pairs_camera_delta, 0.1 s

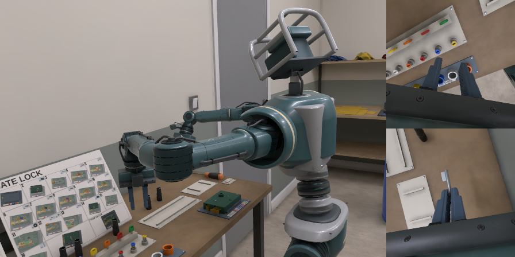R -73 144 1603, -29 94 -19, -77 -11 63, 5. L -173 243 1057, 5 98 22, 96 -11 25, 30. Base. Camera 595, -5 -98 -21

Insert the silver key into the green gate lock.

R: position x=+0 y=+0 z=+0 rotation rx=+0.1 ry=+0.0 rz=+0.0 grip=-5 | L: position x=+0 y=+0 z=+0 | base forward=-7 left=+31 turn_left=+0.0
